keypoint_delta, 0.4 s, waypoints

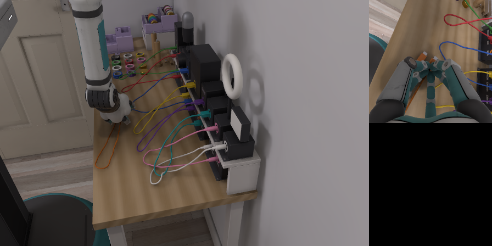R -236 636 916, 1 72 69, 95 22 -23, 10, tips 0 -14 144, 10 -4 143, 7 10 144, -6 11 144, -11 -5 144. Base. Camera 682, -1 60 80, 100 2 0

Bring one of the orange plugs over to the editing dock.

R499497498515502498495497502t500501499i498501499m499498499r500497498l501502499 B500500500
